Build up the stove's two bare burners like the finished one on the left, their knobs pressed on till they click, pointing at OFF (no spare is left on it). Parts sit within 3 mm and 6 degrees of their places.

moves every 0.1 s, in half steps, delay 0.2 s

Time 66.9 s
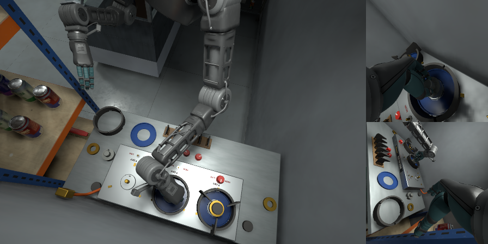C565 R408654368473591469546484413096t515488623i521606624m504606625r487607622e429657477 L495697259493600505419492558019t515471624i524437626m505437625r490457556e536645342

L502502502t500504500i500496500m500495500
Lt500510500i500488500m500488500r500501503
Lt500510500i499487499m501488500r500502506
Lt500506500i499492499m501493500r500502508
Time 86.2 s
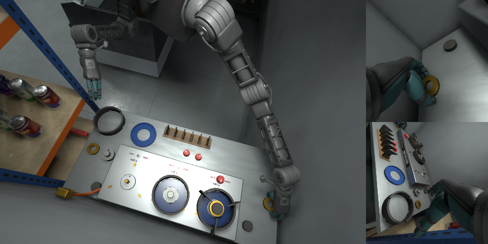C565 R408674368473591469546484413096t515488623i521606624m504606625r487607622e429677477 L610724250510599502492499600059t515491624i524417625m506417626r490459565e580653356

Li500505500m500505500
Lt500499500i500501500m501500500
Lt501484499i500505500m500504499r500500499
Lt502470495i499511498m500510497r500500497
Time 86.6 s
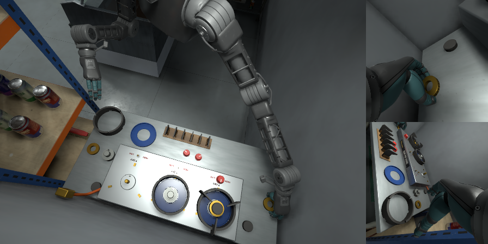C565 R408674368473591469546484413096t515488623i521606624m504606625r487607622e429677477 L611724250510599502492499600055t515492624i524421625m506422625r490459565e579653356

Lt503462491i498517497m499517495
Lt503466492i498518497m499518495r500500497
Lt503464491i498521496m499521494r500500497
Lt502465491
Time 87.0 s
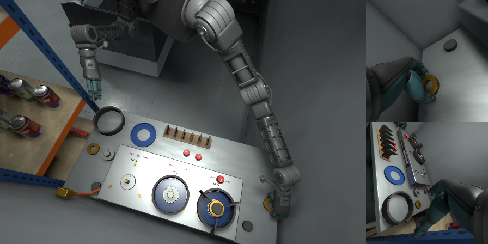C565 R408674368473591469546484413096t515488623i521606624m504606625r487607622e429677477 L611724250510599501492499600050t515486624i524421625m506422625r490459563e579653356

L500502502r500500497
L500494502t502464490
L500480502i498519496r500499497
L500458500
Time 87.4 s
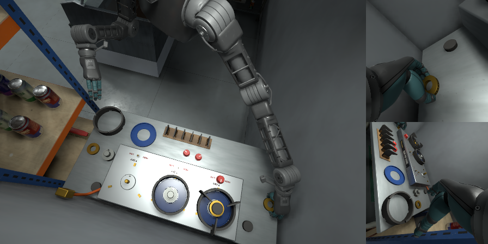C565 R408674368473591469546484413096t515488623i521606624m504606625r487607622e429677477 L611724250510599502492499600050t515487625i524422625m506423625r490459559e579653356

L500438498
L498424500m500519494r500499499
L494418502500502500500
L479424509
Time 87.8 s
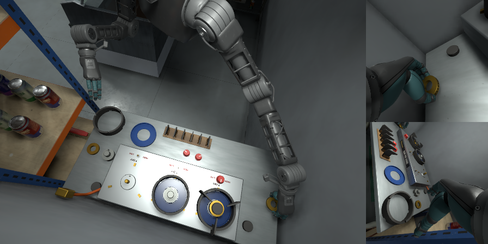C565 R408674368473591469546484413096t515488623i521606624m504606625r487607622e429677477 L610714250510599502492499600050t515487624i524422625m506423625r490458557e582652359

L459436516500504500500
L436452526502506500500
L418464533502508500500
L408472537500508500500
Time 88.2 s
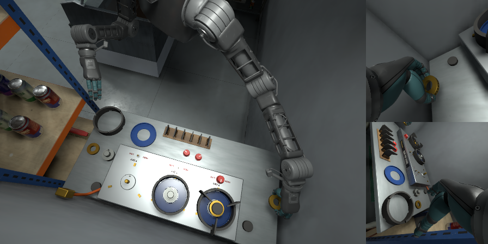C565 R408674368473591469546484413096t515488623i521606624m504606625r487607622e429677477 L604699253511599501494499600050t515487624i524422625m506423625r490457556e586650364

L404476538500510500500e498512540
L401478540502510502500e498510534
L402476538502510502500e494510528
L400476538500510500500e493510522
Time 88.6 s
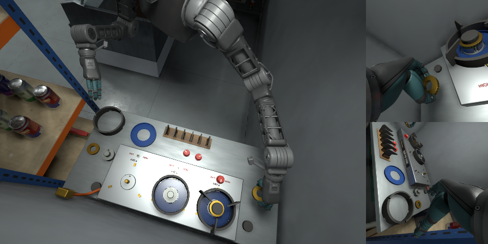C565 R408674368473591469546485413096t515488623i521606624m504606625r487607622e429677477 L584693261511599501501499600050t515487624i524422625m506423625r490457556e585653373

L400476534500510500500
L400478526502508500500
L399476512502508502500
L396476498500510502500
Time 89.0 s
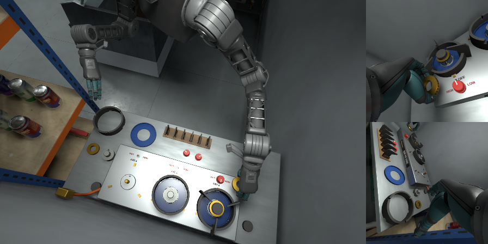C565 R408674368473591469546485413096t515488623i521606624m504606625r487607622e429677477 L562688269511599500508499600050t515487624i524422625m506423625r490457556e584656378

L397478488500510500500
L395478482502508500500
L395476480502508502500
L395476478500508502500
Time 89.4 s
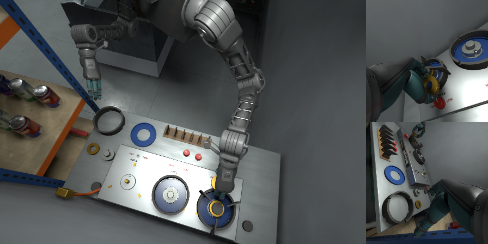C565 R408674368473591469546485413096t515488623i521606624m504606625r487607622e429677477 L539683268511599500514498599050t515487624i524422625m506423625r490457556e580658371

L395478480500508500500
L395478480500510500500
L397478480500510500500
L409490481500508500500
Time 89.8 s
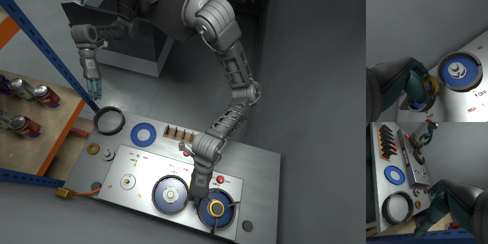C565 R408674368473591469546485413096t515488623i521606624m504606625r487607622e429677477 L516679264511599500520498598050t515487624i524422625m506423625r490457556e573658356

L423504485500506502500t501463490r500499499
L444526491500504502500
L464544494
L484554497500502500500
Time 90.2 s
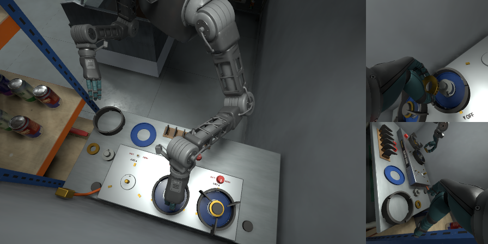C565 R408674368473591469546484413096t515488623i521606624m504606625r487607622e429677477 L498678260511599499526498597050t514487624i524422625m506423625r490457556e564657343

L496554500
L500542500
L500526500
L500510500
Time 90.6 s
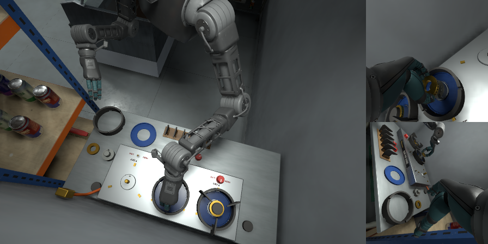C565 R408674368473591469546484413096t515488623i521606624m504606625r487607622e429677477 L495689260511599499527497596049t513487624i524422625m506423625r490456556e560659344

Lt504463490
hold
hold
L500500496498500500500
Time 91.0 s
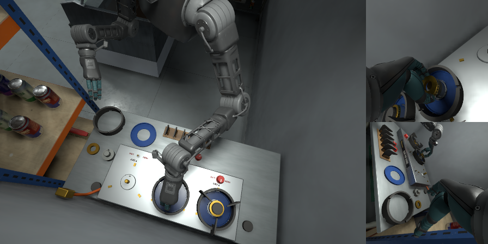C565 R408674368473591469546484413096t515488623i521606624m504606625r487607622e429677477 L495692260511599499527498596049t513487624i524422625m506423625r490456556e560660346

L498504494496500502500
L498506494496500502500
L500508496
L500508498498500500500
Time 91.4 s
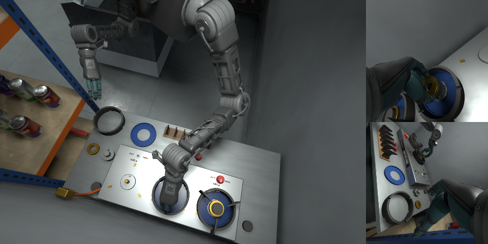C565 R408674368473591469546484413096t515488623i521606624m504606625r487607622e429677477 L494692259510599497527500596049t513487624i524422625m506423625r490456556e560660346

L500508498
L500510500
L500510500
L500510498
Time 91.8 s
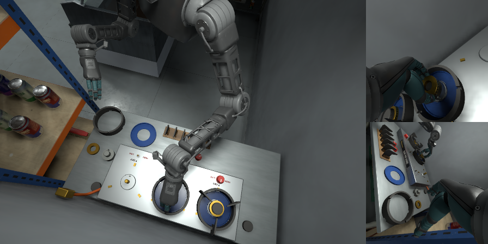C565 R408674368473591469546484413096t515488623i521606624m504606625r487607622e429677477 L494694259510599496527501596050t513487624i524422625m506423625r490456556e560661347

L500510498t505463490
L500508498
L500508500
L500510500
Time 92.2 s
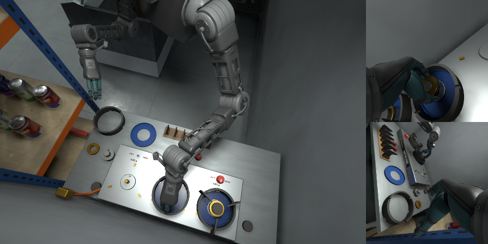C565 R408674368473591469546484413096t515488623i521606624m504606625r487607622e429677477 L494697259510599496527501596050t514487624i524422625m506423625r490456556e560661347

L500510500e502498498
L500508500e502496498
Le500498500
L500506500
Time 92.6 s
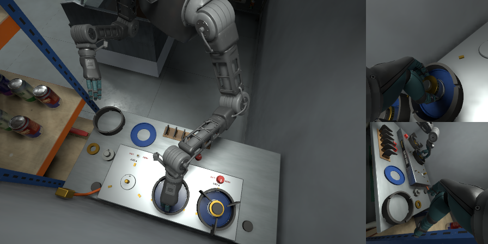C565 R408674368473591469546484413096t515488623i521606624m504606625r487607622e429677477 L494698259510599496527501596050t515487624i524422625m506423625r490456556e560661348

hold
hold
L500500500
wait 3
L500500500
hold
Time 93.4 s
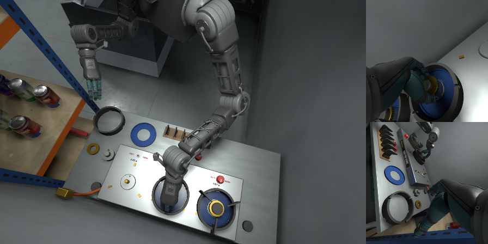C565 R408674368473591469546484413096t515488623i521606624m504606625r487607622e429677477 L494698258510599497527501596050t515487624i524423625m506423625r490456556e560661347

R500500498 L500500498
hold
Lt502473495i498513498m501513497
L500504500t500492499i499504499m500504499
L500506500t500501500i500499500m500499500
Lt500503500i500496500m499497500
L500506502t500505500i500494500m500494500
Lt500511500i500485500m500485500r500502504
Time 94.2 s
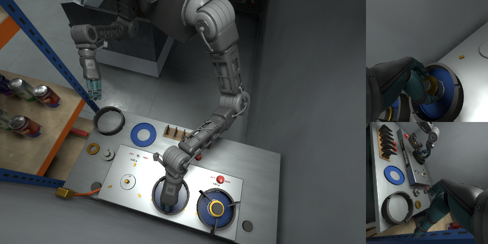C565 R408674368473591469546484413096t515488623i521606624m504606625r487607622e429677477 L494698258510599496527501596052t514490624i524422625m506423625r490456556e560661347

Lt500508500i500490500m501489500r500501505
Lt500503500i500495500r500501505
Lr500501506
hold
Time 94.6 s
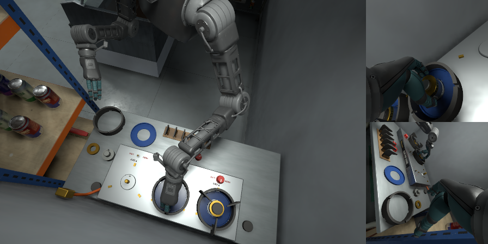C565 R408674368473591469546484413096t515488623i521606624m504606625r487607622e429677477 L494699259510599496527501596074t515499624i524409625m506410625r490458559e560661348

Lt500499500r500501504
Lr500501502
hold
L500498500t501494500i500506500m500505500
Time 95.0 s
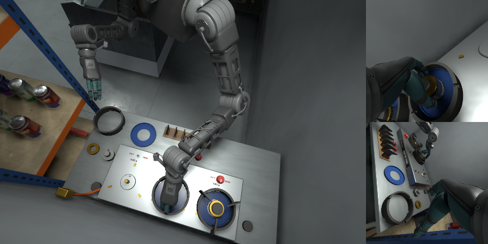C565 R408674368473591469546484413096t515488623i521606624m504606625r487607622e429677477 L494699259510599496527501596073t514498624i524410625m506409625r490459565e560661348

L500488500
L500476500t500494500i500506500m500505500
L500456498t500498500i500501500m500501500
L502440498t500490500i500505500m500505500r500500499
L502426498t500498500i500501500m500501500r500500501
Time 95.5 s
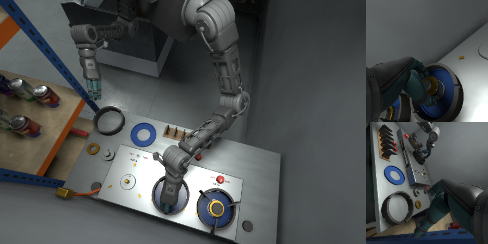C565 R408674368473591469546484413096t515488623i521606624m504606625r487607622e429677477 L494697259510599496527501596062t515492624i524415625m506414625r490460566e561661347

L510424499t500491500i500505500m500505500r500500499
L527436492500502498500t500503500i500498500m500499500r500500501
L547454483m500499500
R500500500 L572480476498504500500m500499500
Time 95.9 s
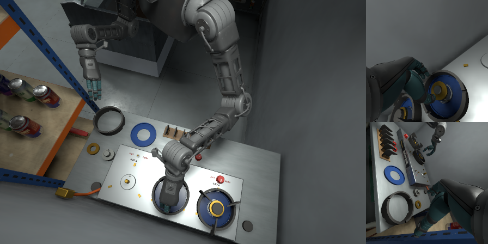C565 R408674368473591469546484413096t515488623i521606624m504606625r487607622e429677477 L495682258510599496527501596054t515487624i524418625m506417625r490460566e561658343

L588498471498506500500i500499500
L598510468498506500500
L602512462498506500500
L604512462496506498500
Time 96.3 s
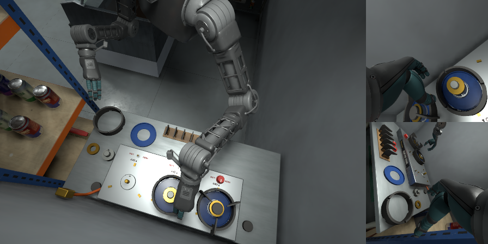C565 R408674368473591469546484413096t515488623i521606624m504606625r487607622e429677477 L510676253511599495530502595057t515489624i524417625m506417625r490460566e569654345

L604512464496506498500
L604514466498506500500
L604514464498506500500
L602512464496506500500
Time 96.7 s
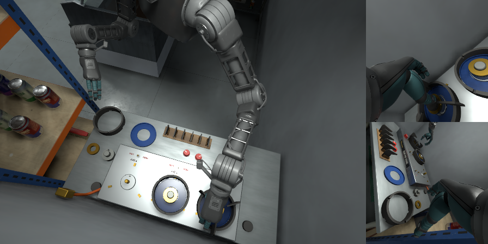C565 R408674368473591469546484413096t515488623i521606624m504606625r487607622e429677477 L532679245511599493534503594058t515489624i524417625m506417625r490460566e576652349

L602512464496506498500
L602512464498506498500
L602514464498506500500
L596518466496504500500
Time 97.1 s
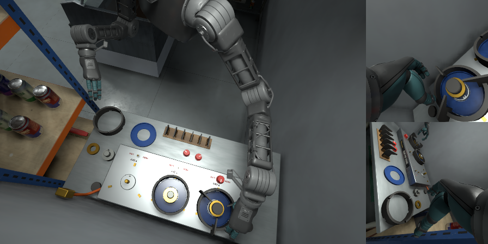C565 R408674368473591469546484413096t515488623i521606624m504606625r487607622e429677477 L555682237511599490539505592058t515489624i524417625m506417625r490460566e580649350

L584528471496504498500
L561540480498504498500
L539554486
L518568493
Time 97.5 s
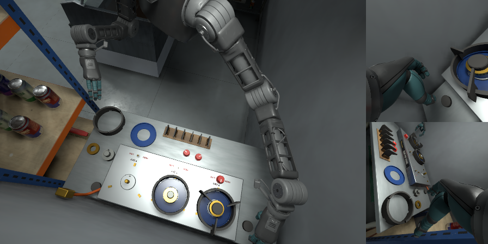C565 R408674368473591469546484413096t515488623i521606624m504606625r487607622e429677477 L576686230510599488543506590058t515489624i524417625m506417625r490460566e581644346

L506578498
L500582500
L500580500
L500570500
